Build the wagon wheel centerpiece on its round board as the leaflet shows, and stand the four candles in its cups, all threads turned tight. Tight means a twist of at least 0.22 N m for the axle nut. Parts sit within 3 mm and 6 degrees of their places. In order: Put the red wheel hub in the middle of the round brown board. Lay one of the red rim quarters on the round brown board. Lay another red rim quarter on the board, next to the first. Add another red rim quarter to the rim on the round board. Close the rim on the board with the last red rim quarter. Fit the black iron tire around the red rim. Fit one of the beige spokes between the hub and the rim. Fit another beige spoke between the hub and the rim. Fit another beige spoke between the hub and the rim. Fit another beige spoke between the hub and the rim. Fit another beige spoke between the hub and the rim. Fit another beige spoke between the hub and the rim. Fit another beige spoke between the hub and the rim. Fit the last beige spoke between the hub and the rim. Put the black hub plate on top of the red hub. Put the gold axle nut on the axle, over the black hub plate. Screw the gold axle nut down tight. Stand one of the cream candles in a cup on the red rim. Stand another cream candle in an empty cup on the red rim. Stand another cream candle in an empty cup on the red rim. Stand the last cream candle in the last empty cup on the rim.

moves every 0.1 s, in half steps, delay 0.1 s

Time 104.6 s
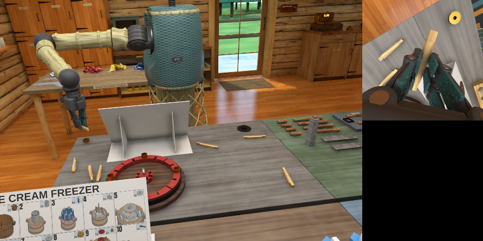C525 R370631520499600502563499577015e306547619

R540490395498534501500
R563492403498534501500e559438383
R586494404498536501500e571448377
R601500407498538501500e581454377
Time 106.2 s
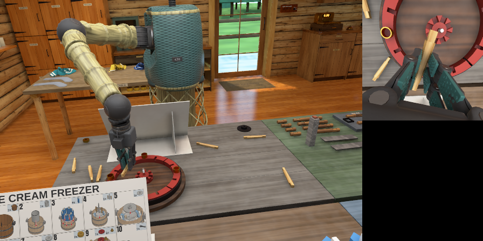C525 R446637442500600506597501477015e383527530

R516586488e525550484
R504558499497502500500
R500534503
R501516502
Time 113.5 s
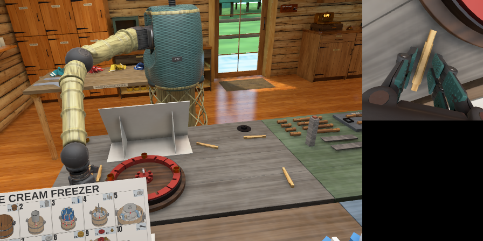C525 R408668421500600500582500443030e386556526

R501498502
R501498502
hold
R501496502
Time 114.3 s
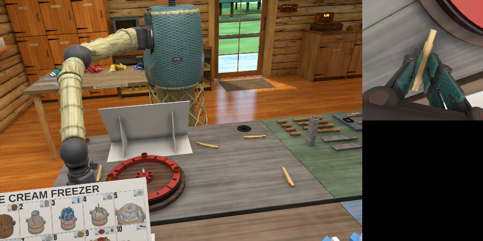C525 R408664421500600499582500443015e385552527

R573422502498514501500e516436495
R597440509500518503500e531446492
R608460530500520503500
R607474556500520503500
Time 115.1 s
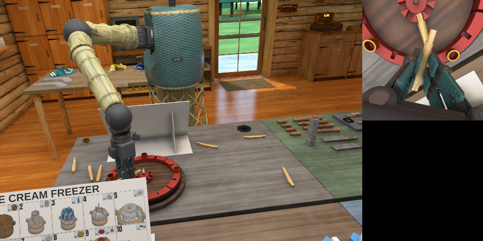C525 R443642435497600497566499425015e391526527

R583502601501520502500e525450504
R577504597501520502500
R568520584500516500500
R554538565500512500500
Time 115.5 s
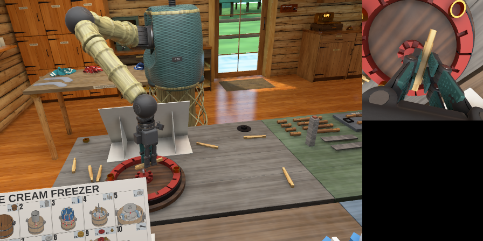C525 R461642455495600496554499416015e397515528

R533550538e525514490
R513552518503502500500e512528489
R504536505
R501518502
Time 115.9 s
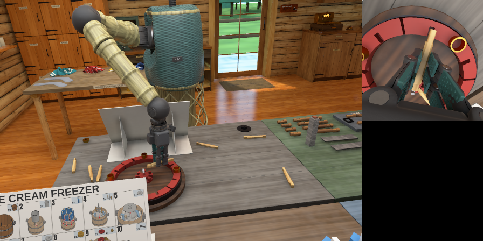C525 R471652468495600497548500412015e403516526

hold
hold
hold
hold
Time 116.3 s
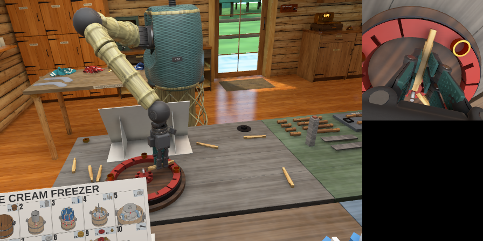C525 R472654468495600497548500412015e404518525

hold
hold
R502504499
R500508497499502498500
R499510498
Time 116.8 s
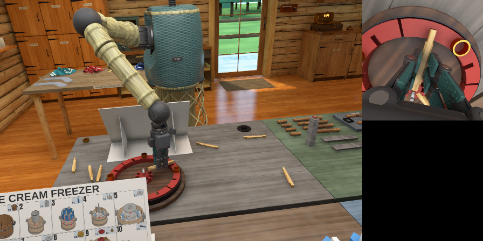C525 R472654468495600497548500412015e404518525

R498508501500500500500
R500508500
R503510500
R504510502
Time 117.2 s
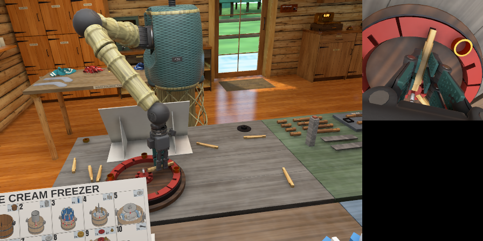C525 R471655467495600497547500412015e404519525

R504508502
R501508502
R501510502
R500512500500500497500
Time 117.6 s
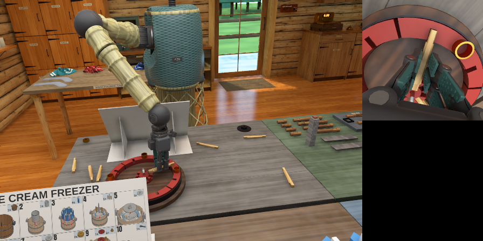C525 R472657468495600497547500412015e405520524

R499510498502500496500
R499510498504500495500
R499510498502500496500
R500508500500500497500
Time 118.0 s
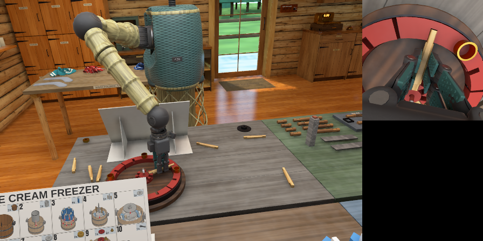C525 R472659467498600499547500412015e403522524

hold
hold
R500502500500500500515
R500500500
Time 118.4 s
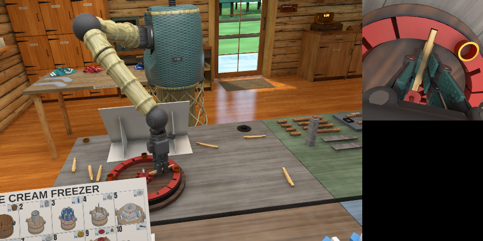C525 R472660467499600499547499412015e403523524

hold
R500494500
R498476501e485488506
R494454499500502500500
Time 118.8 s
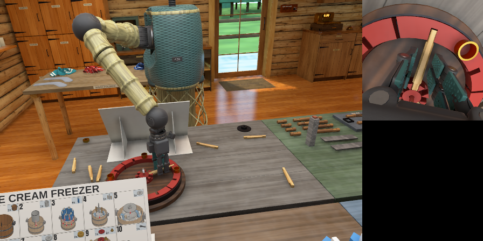C525 R472659467499600499547499412030e403522524

R475436493500508500500
R452430488500516500500e454456526
R422450480500532500500e439468529
R395476475502546499500e437482528
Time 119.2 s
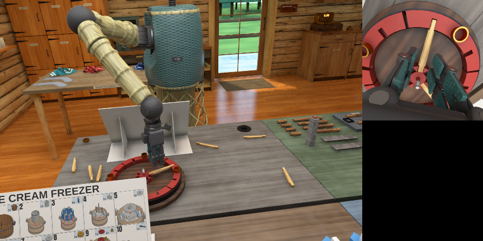C525 R468648466499600499543499410030e395514528

R378494472502554499500e436492527
R372500469500560500500e436498527
R372504476500562500500e439496529
R373508488500560500500e442496529
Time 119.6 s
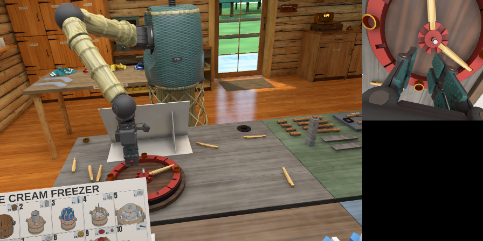C525 R444643461499600499509499400030e381512534

R371512502500560500500e439494534
R372518518500560500500e438494537
R381526537501560502500e440492541
R385530553501560502500e443486544
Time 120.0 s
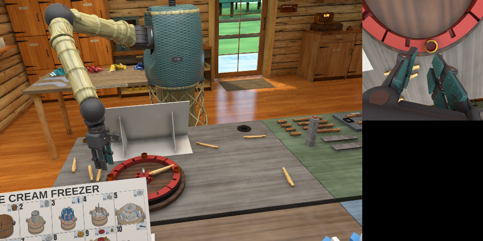C525 R412645460500600500458500409030e367512542

R398534567498560501500e454474543
R406538578500560500500e492454526
R410540584501560502500e529438506
R412538583501556502500e551438493
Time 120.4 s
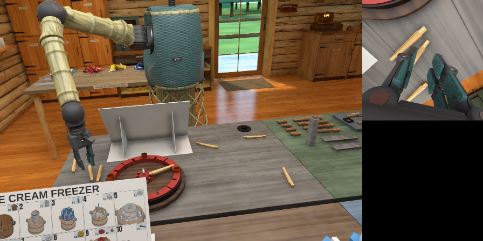C525 R388653474501600499421500438030e359507550

R415536581501544502500e547454490
R424530569501528502500e528474495
R443526554501514502500e516488495
R463520534e512492496
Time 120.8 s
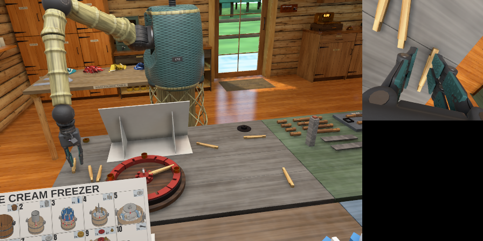C525 R370661492501600499405500468030e366498549

R485512516
R496504505
hold
hold
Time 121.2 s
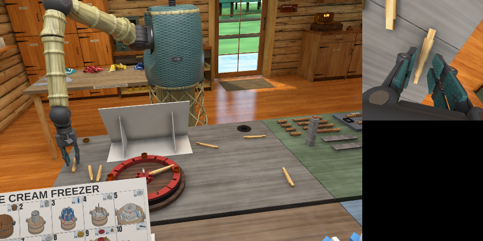C525 R365663496500600500405500470030e367498548

hold
R503506500
R502510499e511502492
R502512499e515504489
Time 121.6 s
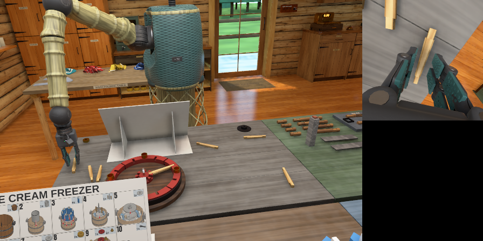C525 R365664496500600500405500469030e368498548

R502512499e513502491
R500512500e511502492
R501512502e511504492
R501514502e510504493
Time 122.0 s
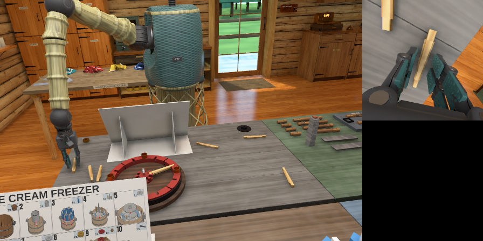C525 R365666496500600500405500469030e371500545

R500514500e510502493
R502508499
hold
hold
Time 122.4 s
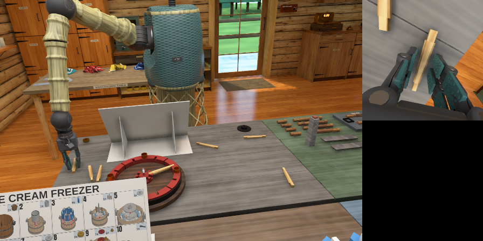C525 R365669496500600500405500469030e372501543

R501500502498502501480
Re509492499
R501498502500500500500e510492497
Re510492497
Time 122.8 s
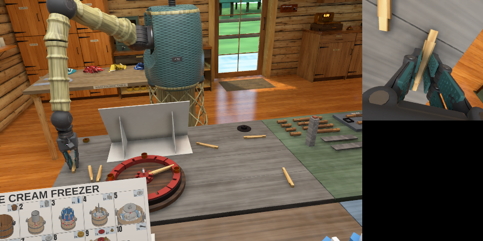C525 R365668496500600499405499470015e373501543

R502498499
R502496499500500500495e510490500
R502476499500498500504e515476504
R505454496500494500500e515458514
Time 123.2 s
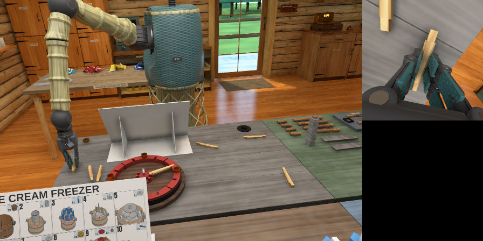C525 R365668496500600499405500470015e375500542

R521428488500482500500e515440524
R538416477500466500500
R562426460500446500500
R586448445500432500500
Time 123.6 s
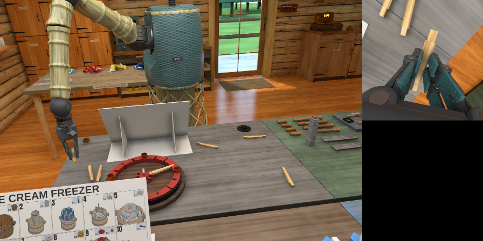C525 R370651492500600499412500452015e379489547

R599474436499426498500e520498493
R604492432499424498500e509518486
R602502433498426497500e509528479
R604502432499426496500e511534475
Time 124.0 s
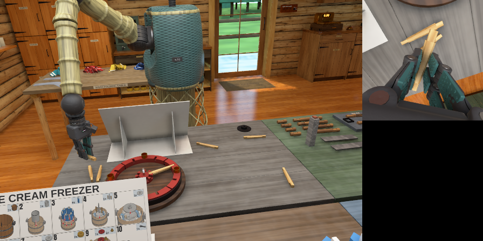C525 R392646478501600499452500412015e384488545

R606502431499426496500e512540472
R604502432498426497500e513544471
R605502434498424497500e517548468
R604504435499428496500e523554466
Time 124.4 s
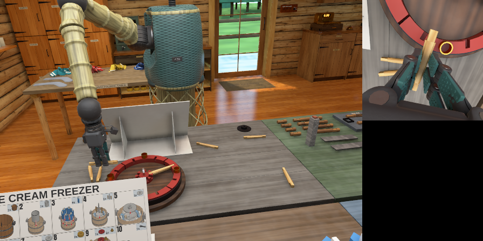C525 R415646463503600500508500400015e388497538

R594510439499440496500e531552468
R583518447499454498500e537550469
R557530463499474498500
R532540479499490498500
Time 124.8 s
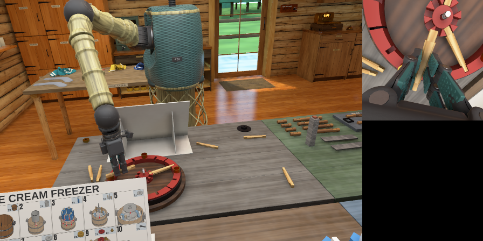C525 R435648450504600502547500412015e395509531

R513534493
R503518500
R498506501
hold
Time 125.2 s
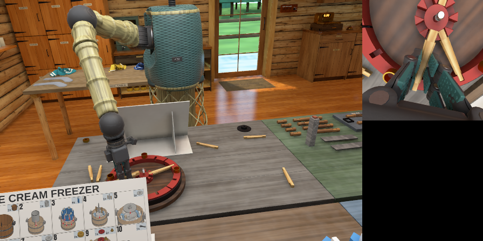C525 R437654449505600502549500413015e398515527

hold
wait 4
R500502500
R500504500500498500500
R500508500
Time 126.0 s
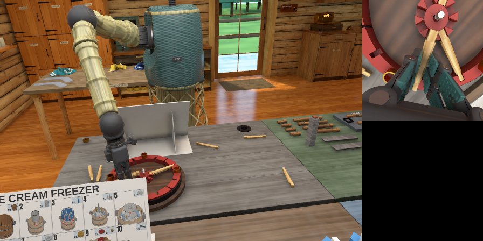C525 R437654448505600502549500413015e398515527

R500510500
R500510500
R501508502
R500508500
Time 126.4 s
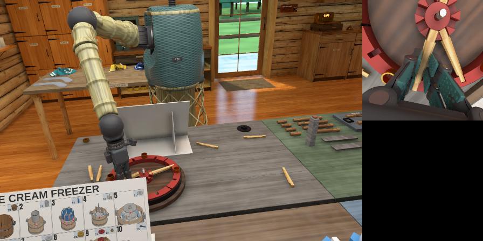C525 R437655448505600502550500413015e398516527

R499508498
R497508500
R498510501
R501512502498500501500
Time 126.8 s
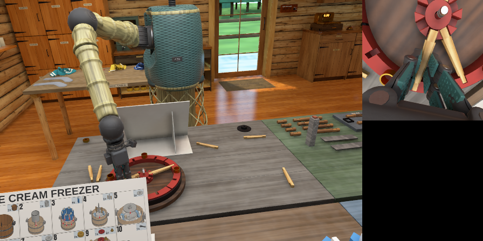C525 R436657448505600502550500413015e398517527

R503510500498500504500
R504510502497500507500
R504510502496500505500
R501508502498500504500
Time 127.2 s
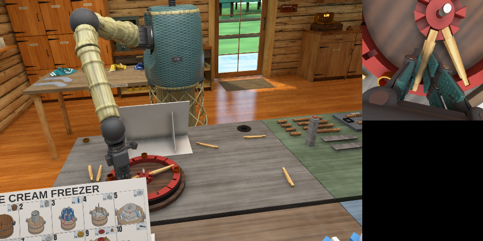C525 R436659448502600501550500413015e401518526

hold
hold
R501502502500500500515
hold
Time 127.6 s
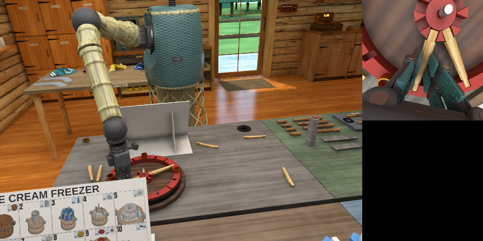C525 R437660448501600500550500413015e403517526

R500500500
R500494500
R498476501e489480508
R495458504500496500500e481468514
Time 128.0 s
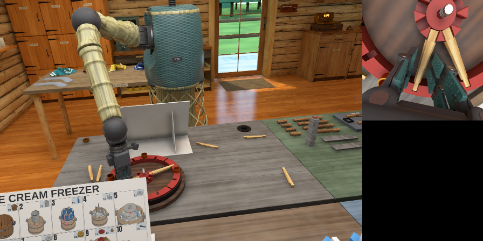C525 R436659448501600500550500413030e403517526

R479446512500484500500e463458524
R460446526500468500500
R439464542500450500500
R423486551500436500500
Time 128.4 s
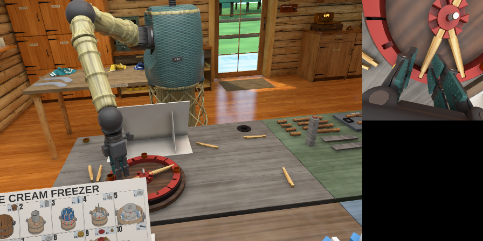C525 R432648451501600500560500420030e395509531

R418500554500430500500e403494543
R415502554501426502500e399500548
R415502556501426502500
R417502555500428500500
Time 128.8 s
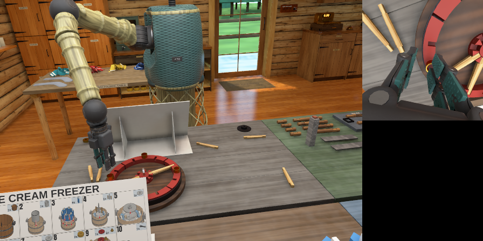C525 R416646461500600499589499455030e374506540

R418514554500426500500e409514556
R424530552500428500500e419528549
R440554541501438502500e442536532
R460570526501450502500
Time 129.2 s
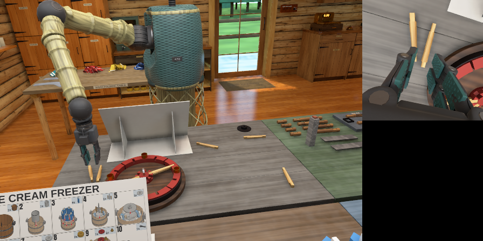C525 R398648474500600499600500509030e355510552

R479564512500472500500
R495546506500490500500
R501526504
hold
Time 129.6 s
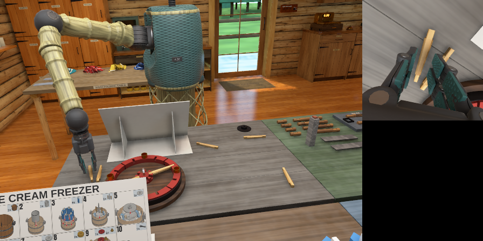C525 R390663479500600500592500540030e351518552

hold
hold
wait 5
R503502500500500500495
R502508499
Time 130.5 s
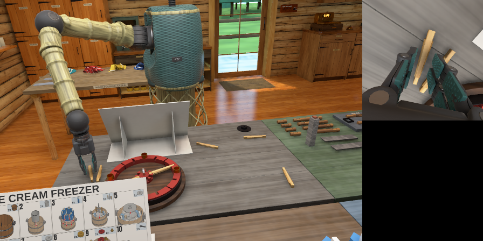C525 R390663479500600500592500539030e352518551

R502512499
R502512499
R502512499
R502512499
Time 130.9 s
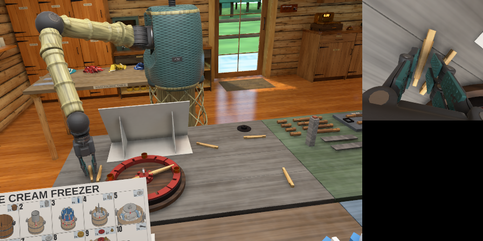C525 R390665478500600500592500539025e352520550

R500512500
R501512502
R501512502e497508500
hold
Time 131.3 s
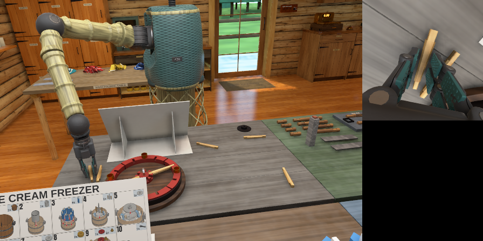C525 R390668478500600500592500539025e353521549

hold
hold
R503500500498500501485
hold
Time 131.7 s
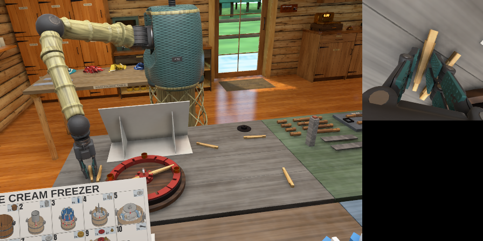C525 R390669478500600500592500539025e353522549

R502498499500500500500
R500498500
hold
R501496502500500500495
